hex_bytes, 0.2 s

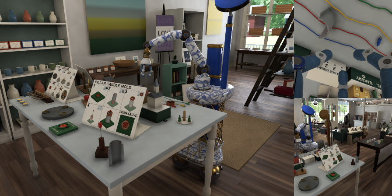R -25 386 1812, -11 98 -16, 69 -4 -73, 42, tips 0 -29 146, 25 15 147, -25 15 147. Base. Camera 586, 0 31 95, 100 1 0

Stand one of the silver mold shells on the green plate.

8246CB82D89881E5B2B38800800800800800800800800800800800800
